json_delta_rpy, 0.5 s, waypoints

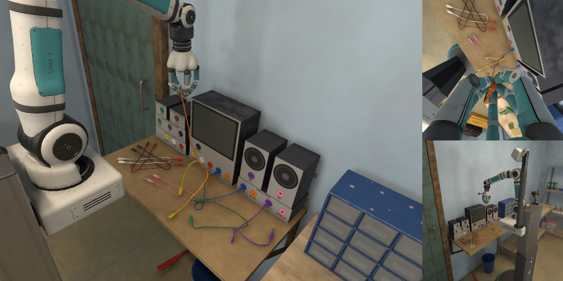R 513 50 458, 7 1 -100, 16 -99 0, 7, tips 0 -11 146, 18 -6 145, 6 10 146, -6 10 146, -11 -4 145. Base. Camera -96 -623 853, 63 55 -55, 69 -72 7

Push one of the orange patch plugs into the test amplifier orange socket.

{"arm": {"position": {"x": -4.3, "y": -13.5, "z": 107.6}, "rotation": {"roll": 4.7, "pitch": -7.8, "yaw": -21.5}, "grip": 0.08, "thumb": {"thumb_x": 0.0, "thumb_y": 21.4, "thumb_z": -14.2}, "index": {"index_x": -19.5, "index_y": 6.5, "index_z": -12.5}, "middle": {"middle_x": -14.9, "middle_y": -25.0, "middle_z": -22.0}, "ring": {"ring_x": 13.1, "ring_y": -24.0, "ring_z": -20.0}, "little": {"little_x": 21.0, "little_y": 14.0, "little_z": -17.0}}, "base": {"forward": 0.2, "left": 0.0, "turn_left": 0.0}}
